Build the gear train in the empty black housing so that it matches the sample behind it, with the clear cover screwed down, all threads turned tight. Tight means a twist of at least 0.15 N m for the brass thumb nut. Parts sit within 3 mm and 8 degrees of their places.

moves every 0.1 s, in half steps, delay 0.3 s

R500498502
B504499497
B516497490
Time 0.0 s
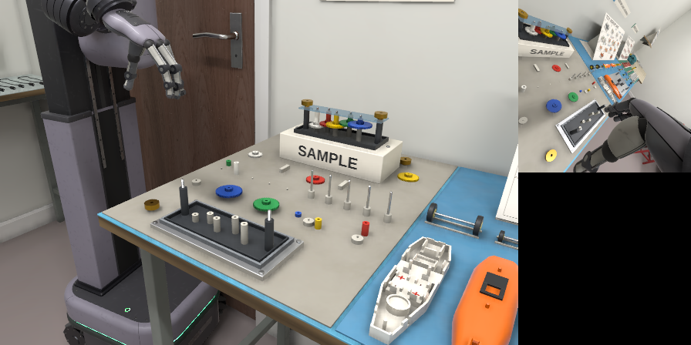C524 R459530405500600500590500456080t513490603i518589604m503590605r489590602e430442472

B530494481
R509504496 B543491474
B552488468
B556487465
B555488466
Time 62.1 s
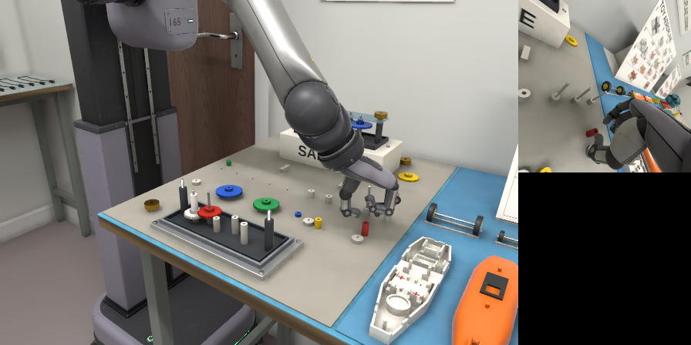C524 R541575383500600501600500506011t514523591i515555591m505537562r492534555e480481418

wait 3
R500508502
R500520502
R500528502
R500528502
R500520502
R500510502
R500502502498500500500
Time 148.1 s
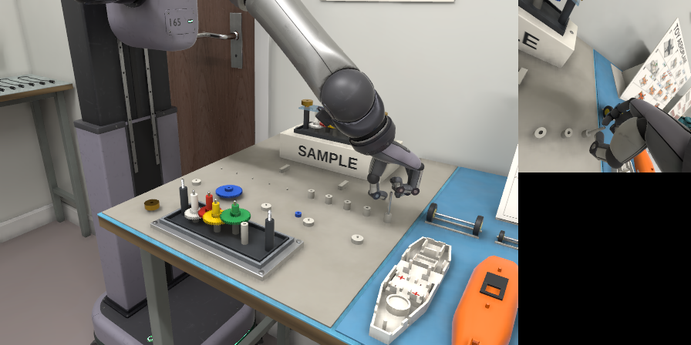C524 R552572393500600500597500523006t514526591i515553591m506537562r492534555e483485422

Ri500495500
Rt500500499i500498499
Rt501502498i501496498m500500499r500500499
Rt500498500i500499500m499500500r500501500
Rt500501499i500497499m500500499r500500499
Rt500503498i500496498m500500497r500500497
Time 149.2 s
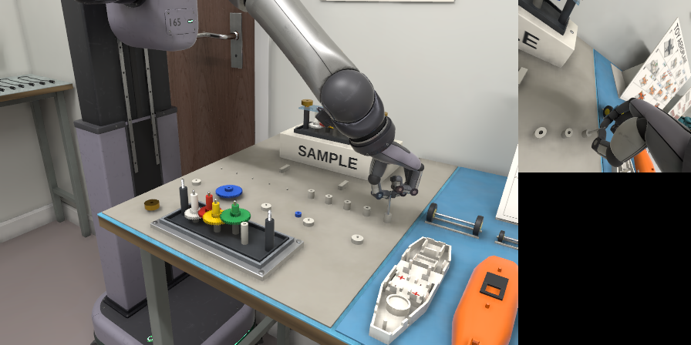C524 R552572393500600500597500523000t515532589i516545590m506537559r492534552e483486422

R500488502i500496499r500500498
R498486502m500500498r500501498
Ri501496498m500500498r500501498
hold
hold
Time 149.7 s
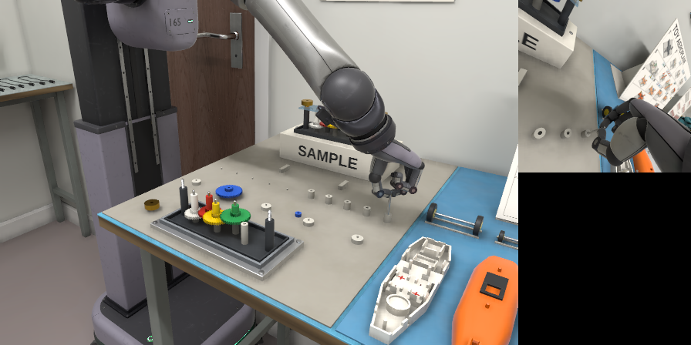C524 R552571393500600500597500523000t515532590i516545591m506537555r492534550e483485422

Rt501504499i501496498m500501499r500501499
hold
hold
R500488502
R498478502500498500500
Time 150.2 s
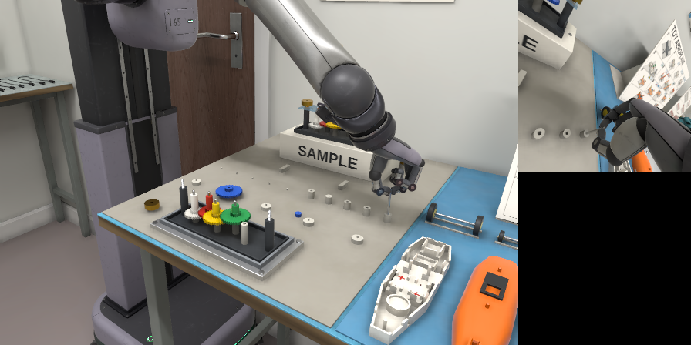C524 R552571393500600500597500523000t515532590i516545591m506537553r492535548e483484422

R490470500500494500500
R478470496500488500500
R456474487500478500500
R435478479502468500500e470470464
R418482474502460500500
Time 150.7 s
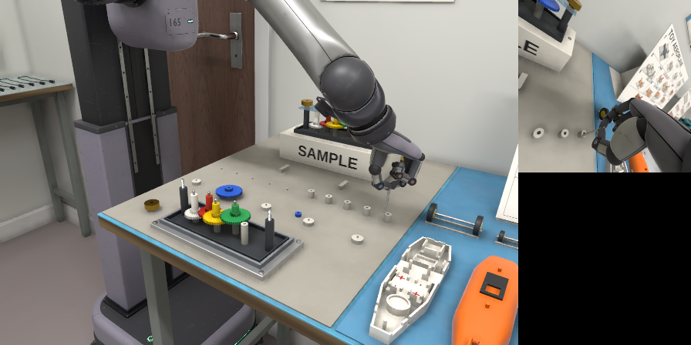C524 R552567393500600500597500525000t515532590i517545591m506538553r491536547e483482422

R410482472502454498500
R406484471504452499500
R406482471502452498500
R406484471502452500500
R406482471502452498500
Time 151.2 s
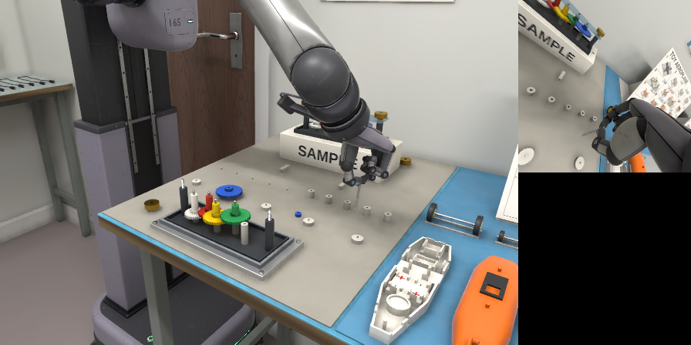C524 R537564388501600501587499549000t515532590i517544591m506538553r491536547e477475416

R406482469502452498500
R404482469502452498500
R404484469502452500500e463500468
R406484471502452500500e467502471
R412484473502454498500
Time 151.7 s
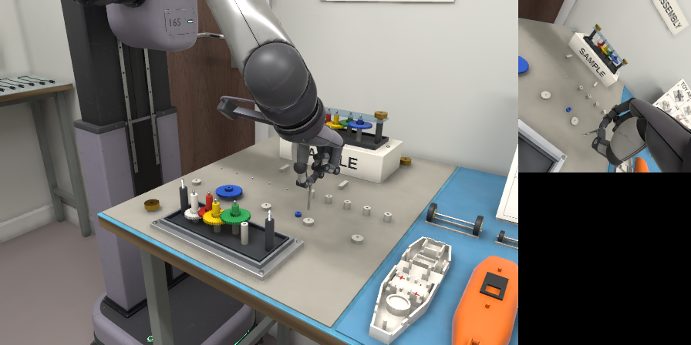C524 R517560381502600503565497576000t515532590i517544591m506538553r492536547e470473409

R419488476502458498500
R440500482502466498500
R461512490502474500500
R482514497502484500500t501505498
R494508501
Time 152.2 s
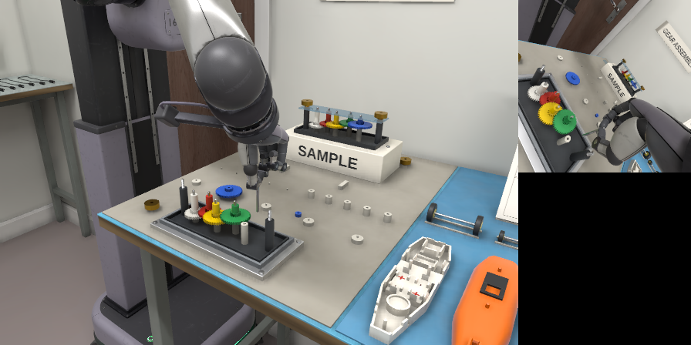C524 R499558375502600505537495593000t515532590i517544591m506538553r491536547e463473403

hold
hold
hold
hold
hold
R502498502498500500500
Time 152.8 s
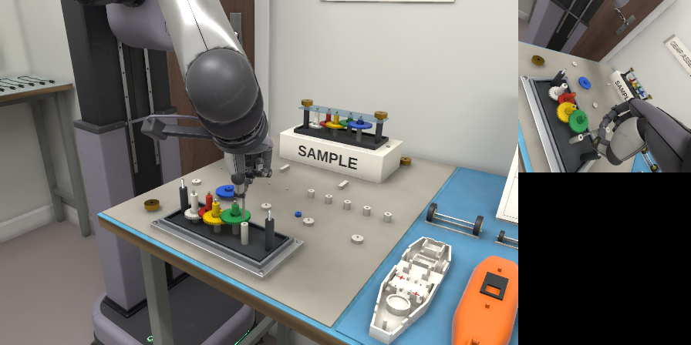C524 R495560374501600506528494596000t515533590i517545591m506538553r492536547e462477402

hold
R502498502
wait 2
R500502502
R500506502
R500508502500500498500
R500508502
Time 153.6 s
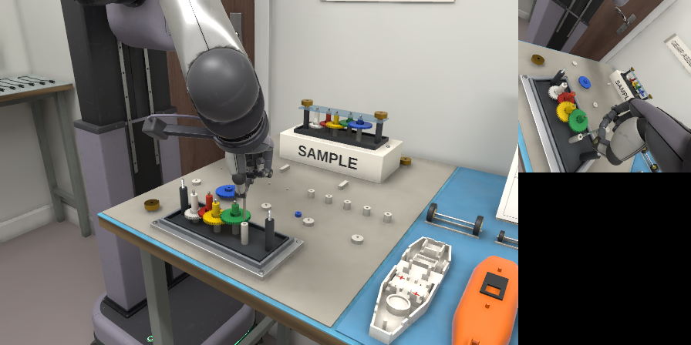C524 R496560374501600505528495596000t515533590i517545591m506538553r492536547e463476402

R500508502
R500506502
hold
hold
hold
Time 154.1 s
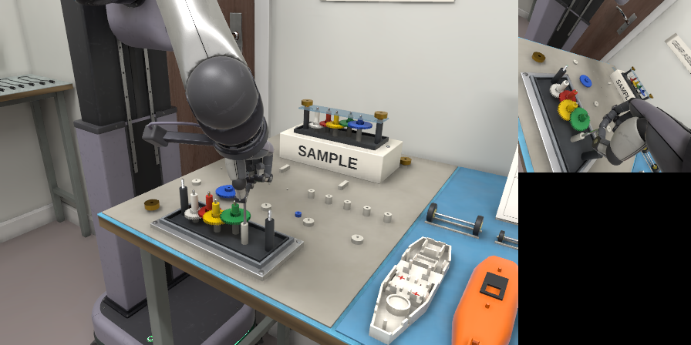C524 R496562374502600506528494596000t515533590i517545591m506538553r492536547e463478401

R500504502498500498500
R499512504
R499524504
R499530504
R500532502
R500530502
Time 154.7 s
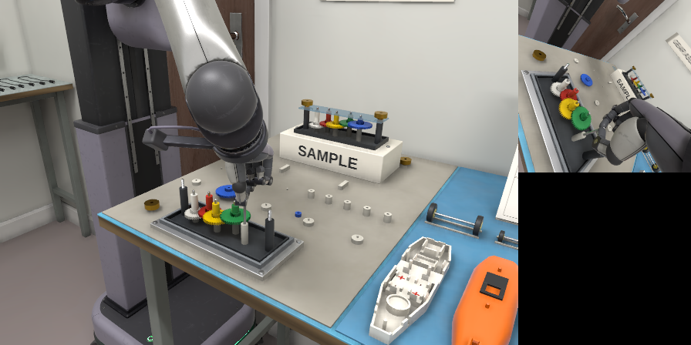C524 R496563374503600505528494596000t515533590i517545592m506538553r491536547e463479401

R500520502
hold
hold
hold
Rt501503498
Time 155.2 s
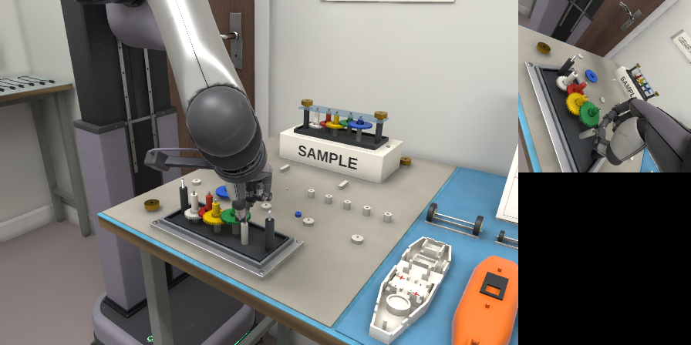C524 R496569374503600505528494596000t515533590i517545592m506538553r491536547e463484401

Rt500501499i500499499
Rt500499500i500501500
Rt500498500i500502500
Rt500497500i500504500
Rt500495500i500505500
Ri499506500m500499504r500499504
Rm500500505r500498505
Ri499502500m500500505r500498506
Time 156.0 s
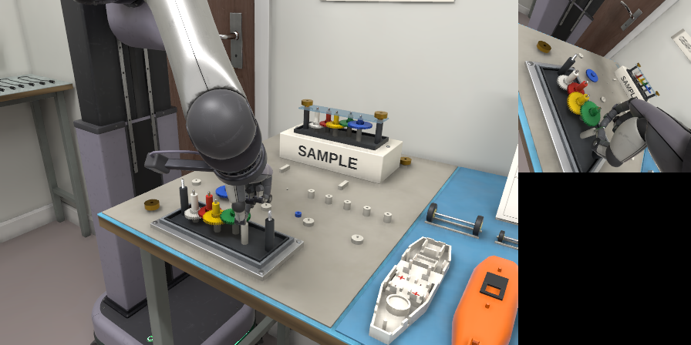C524 R496570374503600505528494596000t515530590i517547591m506538553r492536547e463484401

Rm500500505r500499504
R500496502i499500500m500499504r500500503
R500484502m500499504
R499466506t499496500i499504500
R496442520t498488500i498513500r500500501
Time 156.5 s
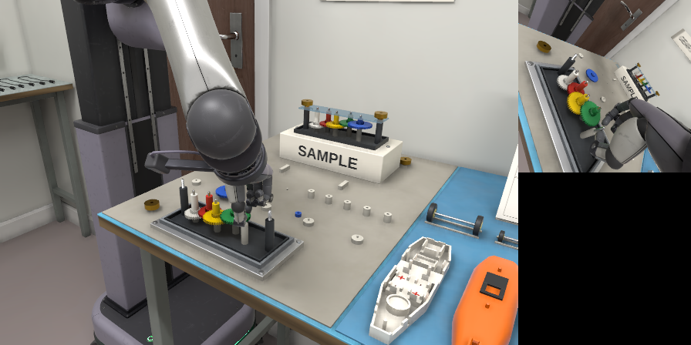C524 R496570374503600505528494596006t515526590i515552591m506537559r492534554e463484401

R492428539t498481504i498519503e495404515
R487448569498500502500
R479484596
R474516613497500504500
R473534617495500503500i500501500
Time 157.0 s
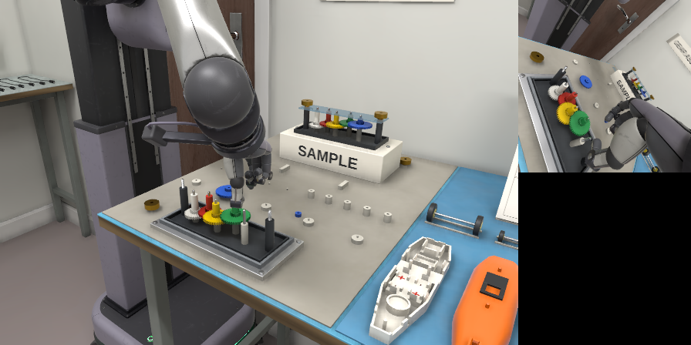C524 R495561377503600505528495596026t513513592i513567593m506536562r492534555e463475402

R471540619
R471542619495498503500
R472542613e507484516
R476540603497500504500e504494509
R483540578e504508499
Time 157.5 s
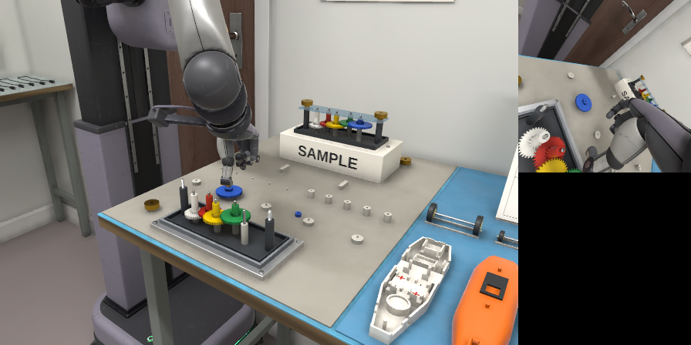C524 R490565400502600502529498596035t513506594i513572594m506536562r492534555e464461409

R488536549e505518495
R495526524e505516495
Re503510496
R499504504
hold
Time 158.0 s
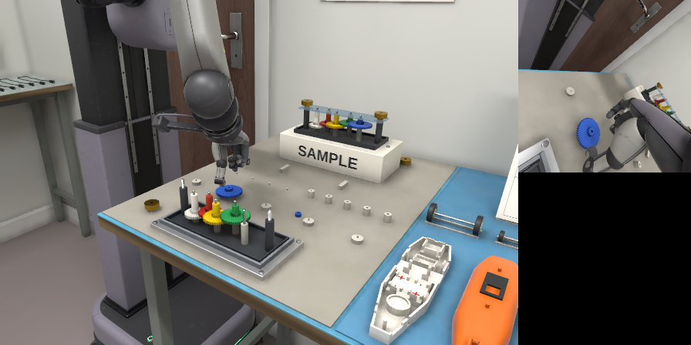C524 R486574416500600500528500596035t513506594i513572594m506536562r492534555e466460411

hold
R500512502
R502526502
R502538502
R500540502
R500528500
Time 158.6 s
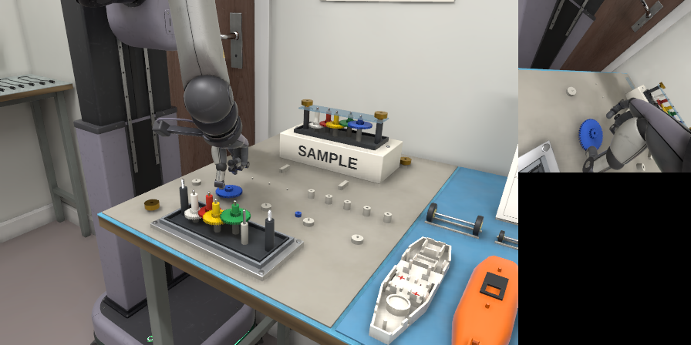C524 R486575417500600500528500596035t513506594i513572594m506536562r492534555e466462410

R500514502498500500500
hold
Rt500502498i500496497
Rt500504497i500495497
Rt500504497
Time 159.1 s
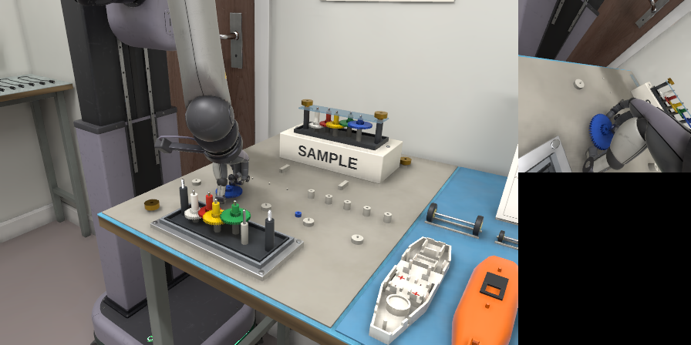C524 R486582417500600500528499596035t513506594i513572594m506536562r492534555e468468408

Rt500505498i500497499
Ri501495500
Rt500504500i500499500
Rt500503499i500497499r500500499
Rt501506499i501495498m500500498r500500498
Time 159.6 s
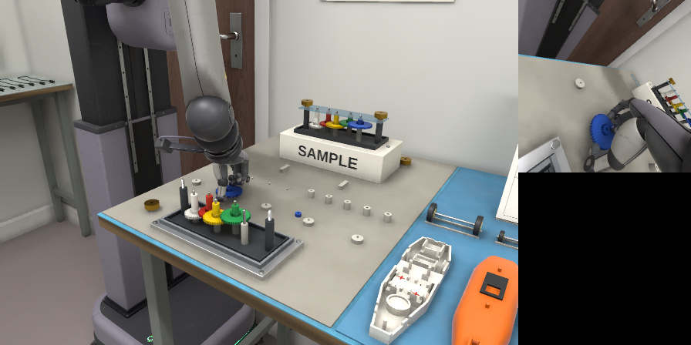C524 R486582417500600500528500596029t513510591i513568592m506536562r492534555e468468408

R500496500t501507499i501493498m500500497
R500490502r500500497
R500480502t500507499i501493499m500500497
R502472502m500500497r500500498
R502468502r500500498
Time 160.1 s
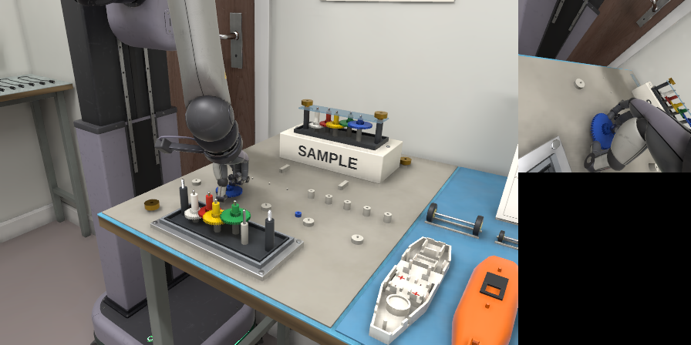C524 R486582417500600500528500596026t513513591i513566591m506536561r492534554e468468408

R500474502
Rm500500497r500500498
hold
Rr500501498
Rm500501498r500501498
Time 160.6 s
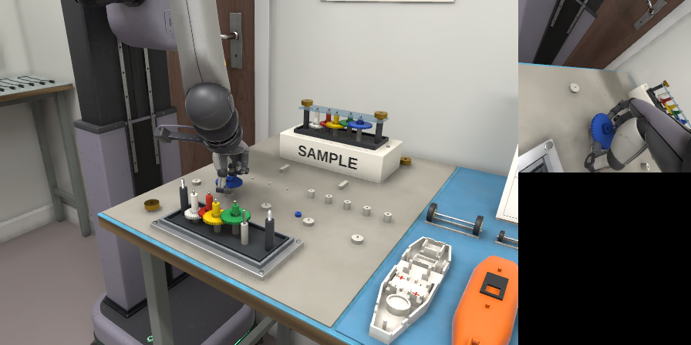C524 R486577417500600500528500596026t513513591i513566591m506537557r492534551e467463410

hold
R502488502e494492499
R502472500t501506499r500501499
R504450480500504500500
R510434449500512500500
R516436416500520498500
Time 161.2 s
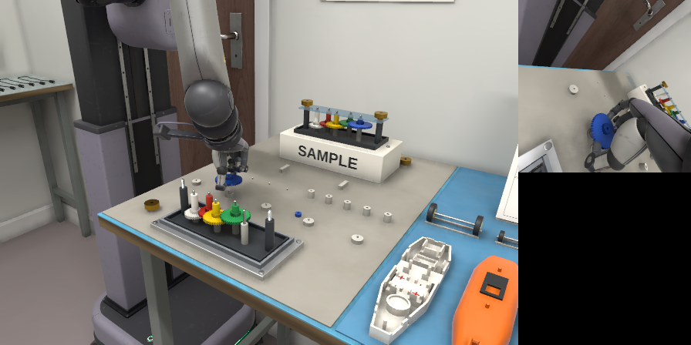C524 R486577417500600500528500596026t513513591i513566591m506537553r492535548e467462410

R523450390500526498500
R527466373500530498500e477518471
R528476367500530498500
R526482367501530496500
R525488372501530496500
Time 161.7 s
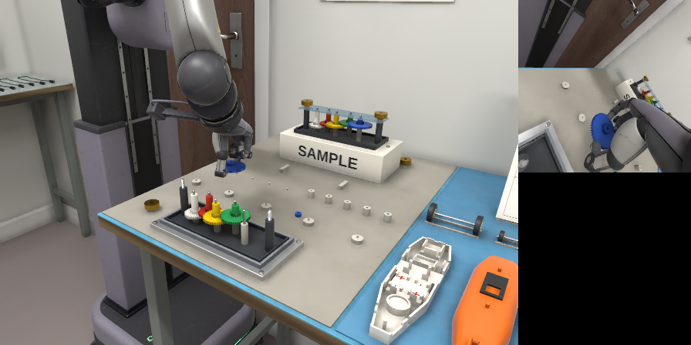C524 R488565405501600500537499593026t513513591i513566591m506538553r492536547e463456410

R520504398500524498500
R513524433500516498500
R507530467
R504522489498504500500
R500508498498502500500
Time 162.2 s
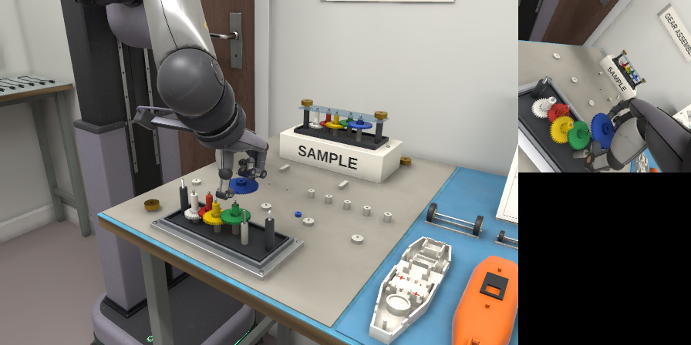C524 R494562378503600501556498583026t513513591i513566591m506538553r492536547e460466403

hold
R500498502
hold
hold
R500502502
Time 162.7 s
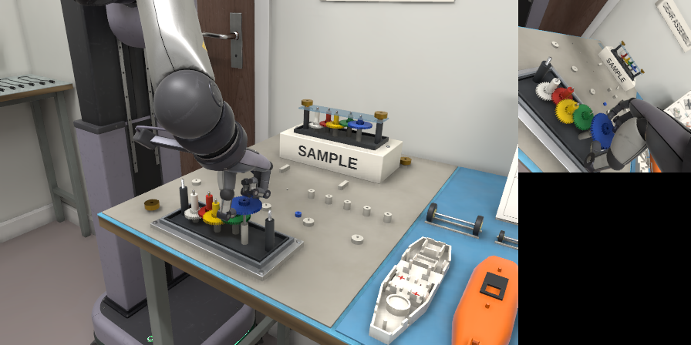C524 R495566373503600501559497581026t513513591i513566591m506538553r492536547e460472401

R500504502498500500500
R500506502
R502506502
R501506504
R499504504
R499502504
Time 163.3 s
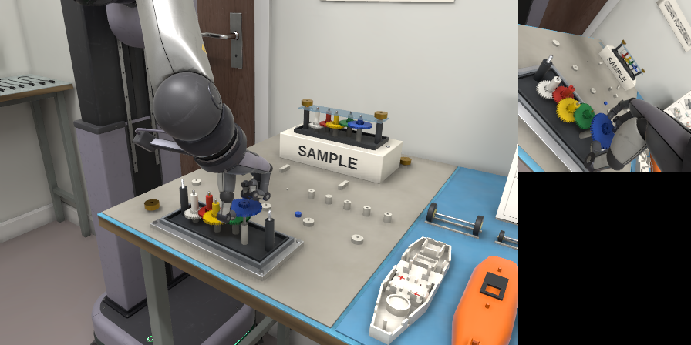C524 R495567373503600500559498581026t513513591i513566591m506538553r492536547e460473401

hold
R500500502
hold
hold
hold
R500506502
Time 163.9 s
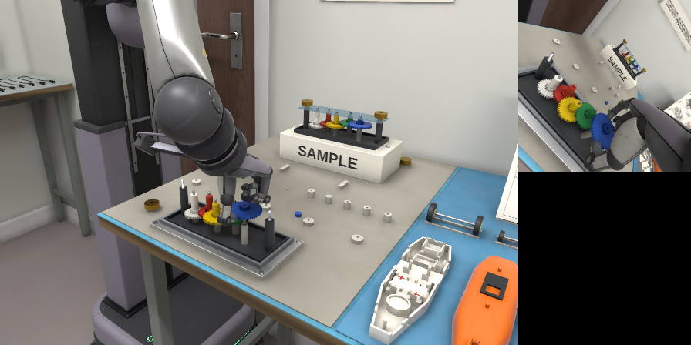C524 R495568373503600500559498581026t513513591i513566591m506538553r492536547e460474401

R500514502
R500524502
R500526502
R500520502
hold
hold
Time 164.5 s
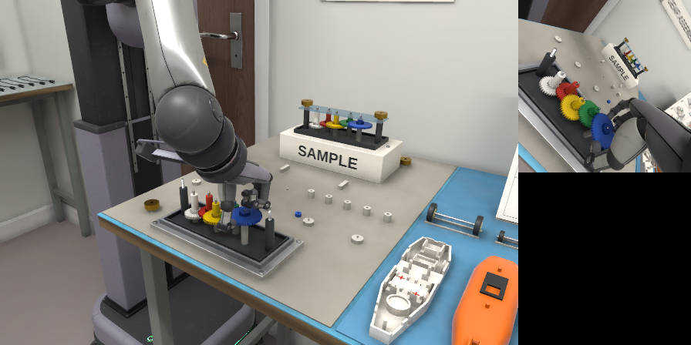C524 R495571373503600500559498581026t513513591i513566591m506538553r492536547e461476400

R499500504
hold
hold
hold
Rt500503499i500496499
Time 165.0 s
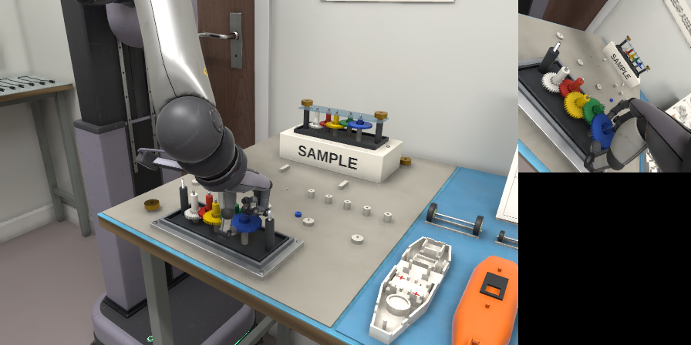C524 R495573373503600500559498581026t513513591i513566591m506538553r492536547e461478400

Rt501500500i500499500
Rt499498500i500501500
Rt498497501i500503500
Rt500496502i500504502
Rt502495503i500505503m500500502r500499502
Rt500496502m500499505r500499504
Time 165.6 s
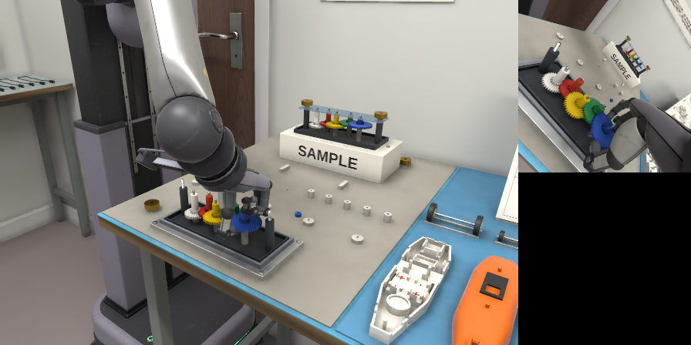C524 R495573373503600500559498581028t514512591i513568592m506538553r492536547e461478400

Rr500499504
R500490502i499500500m499500508r500499505
R500476502m499500508r500499504
R505454507t500507497i500491497m500500505r500499504e497462506
R515432519500498500500t501512497i501487497m500500501e497440514
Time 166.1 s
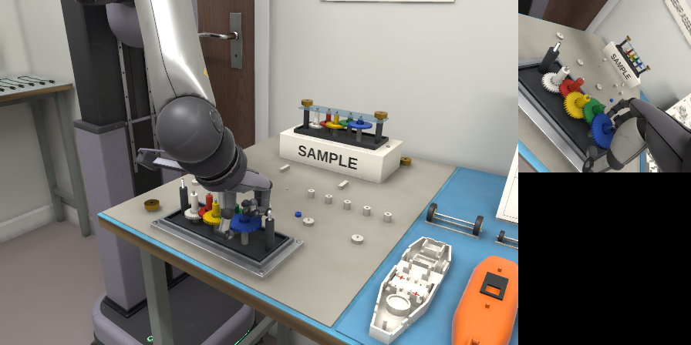C524 R495574373503600500559498581036t513506594i513573594m506537557r492535551e461478400

R533436539500496502500t502512498
R553466561500494502500t502510499
R568502579499492504500t501507499i501495500
R575528586499492504500t500503500i500499500
R575540586499492504500t499496499i500497499m500500499r500501499
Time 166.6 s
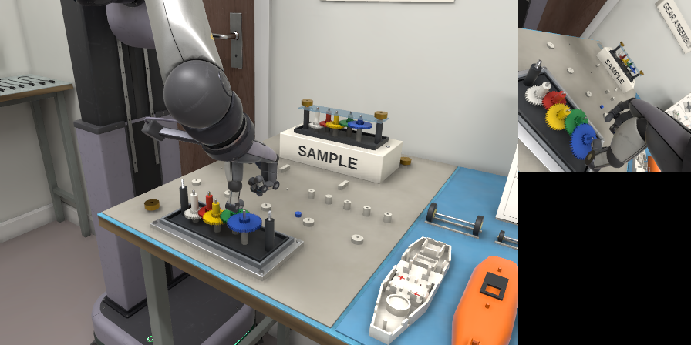C524 R498564377503600500558498581019t514517591i514561591m505537563r492533555e461470402

R569542583500492502500t499497500i500497500r500501500e545530531
R558542568500494502500t500501500e534532525
R538540546r500500501
R519532526500498500500t501502500
R508518512t500502499i500497499r500500499
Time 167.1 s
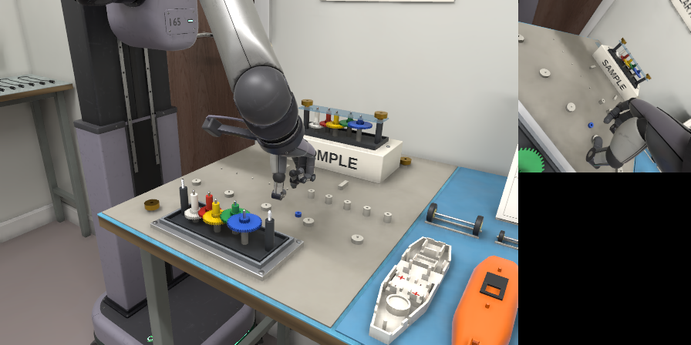C524 R513570394500600500553500585015t514519590i514557591m505537562r492534555e471471410

Rt500502500i500499500m500500501r500499500
Rt500501499i500498499m501500500
Rt500501500i500501500m500500501r500500501
hold
hold
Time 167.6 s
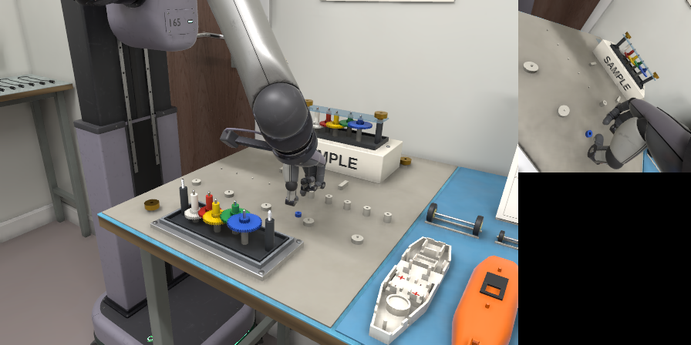C524 R517575398500600500552500585010t514523590i515555591m505536562r492533555e474476412

hold
hold
R498498502
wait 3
R500506502
R500516502
R502530502
R502538502
R502538502
R500532502
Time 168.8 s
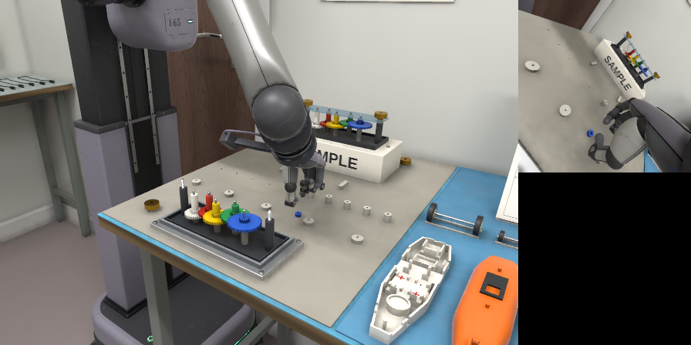C524 R516576398500600500552500585010t514524590i515555591m505536563r492534556e474477412

hold
R500508502500500500500
hold
Rt500504500i500497501
Ri500496501
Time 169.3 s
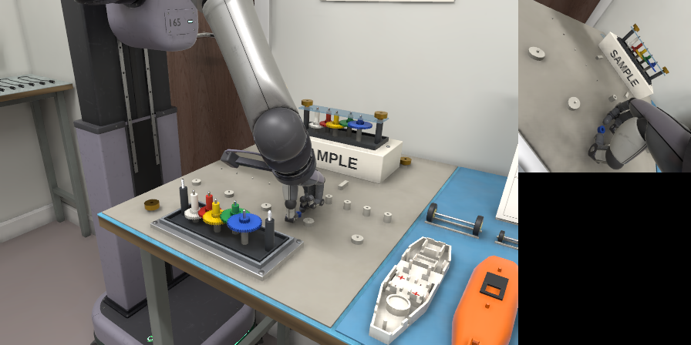C524 R517583398500600500552500585010t514524590i515555591m505536563r492534556e475483411

hold
Rt500503500i500496500
Ri500496500
Ri500496500
Rt500496500i500496501
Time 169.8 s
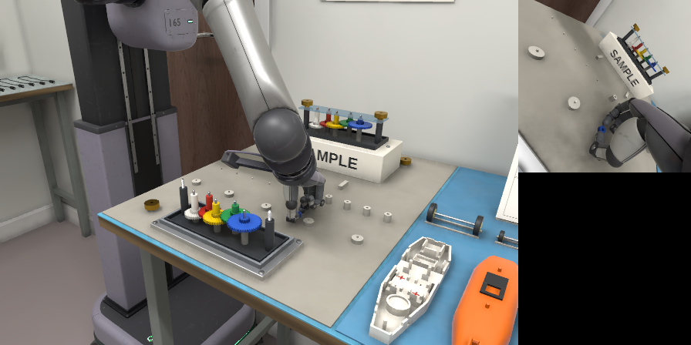C524 R517583398500600500552500585005t514527590i515552591m505536563r492534556e475484411

Rt501499500i500500501m500500499r500500499
Ri500501500m500500498r500500498
Rt500502500i500501500
Ri500499500m500500498r500500498
Ri500499500m500500498r500500498
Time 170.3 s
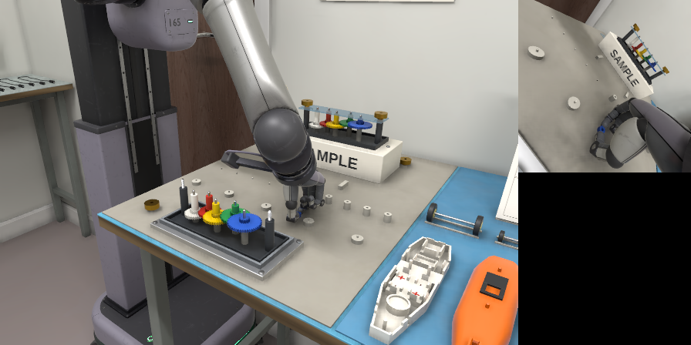C524 R517583398500600500552500585003t514526590i515548591m505536563r492534556e475484411

R500500502t500501500
Rt500502500
R500498502
R500492502
R500486502
R500480502
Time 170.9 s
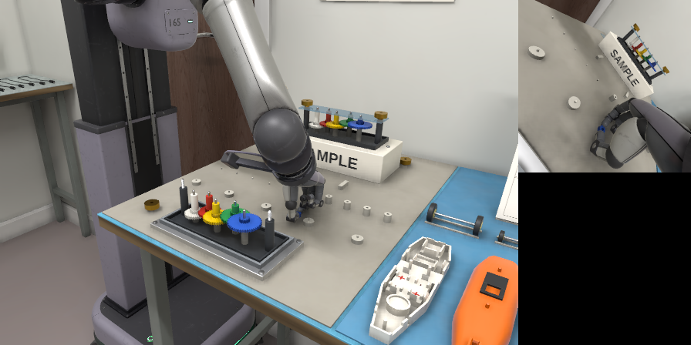C524 R517583398500600500552500585002t514528590i515548591m505536559r492534553e475484411

R499476504
hold
hold
R500496502
hold
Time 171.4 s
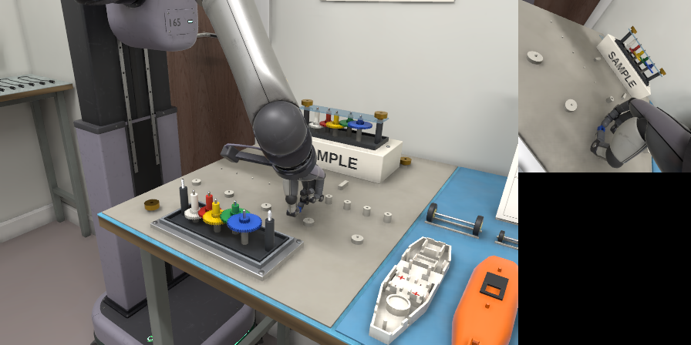C524 R517580398500600500552500585001t514528590i515549591m505536559r492534553e475481412

hold
R494482497
R486466487
R466450463498504500500
R446442441498506502500e464454475
R431438423498508502500
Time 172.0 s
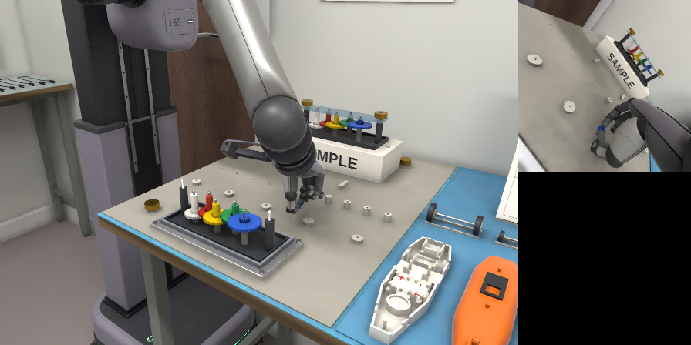C524 R516579397500600500552500585001t514528590i515549591m505536559r492534553e475480412

R423436416500508502500
R421440413500510502500
R426452418500510502500
R446482441
R466510465
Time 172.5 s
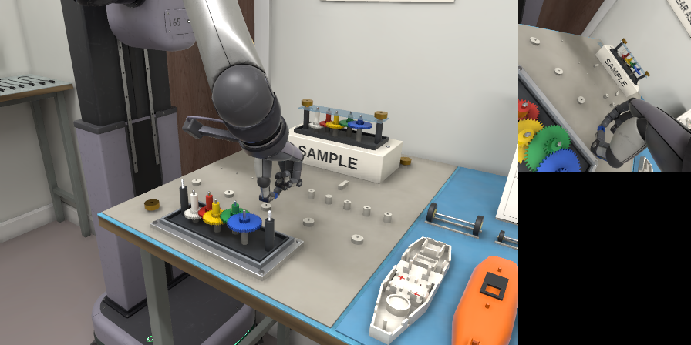C524 R504567383500600499556501583001t514528590i515549591m505536559r492534553e468471407

R484520487
R493514495498500502500
R498504500
hold
hold
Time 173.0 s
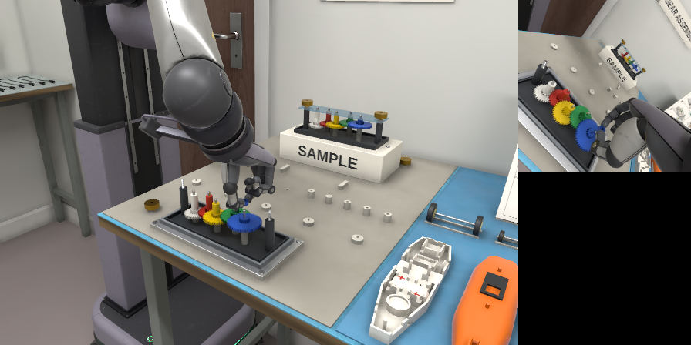C524 R495565373499600499559501581001t514528590i515549591m505536559r492534553e462471403

R502502502
R502506502498500500500
R501508504
R501506504
R499506504
R500504502
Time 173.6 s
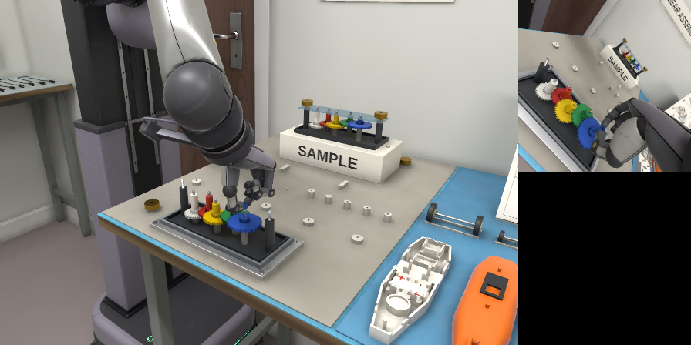C524 R495566373498600498559502581001t514528590i515549591m505536559r492534553e462472403

hold
hold
hold
R500504502
R499510504
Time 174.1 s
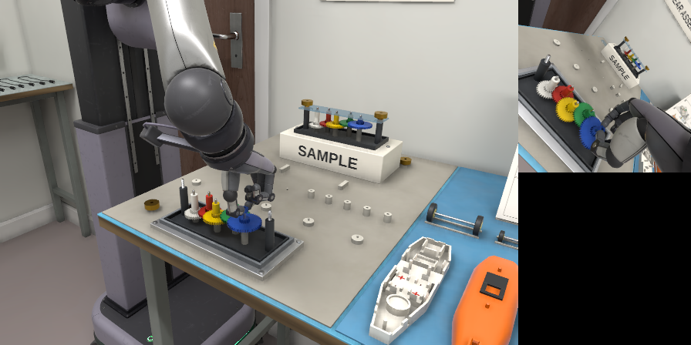C524 R495567373499600498559503581001t514528590i515549591m505536559r492534553e462473403

R499514504
R499512504
R500508502
hold
hold
hold
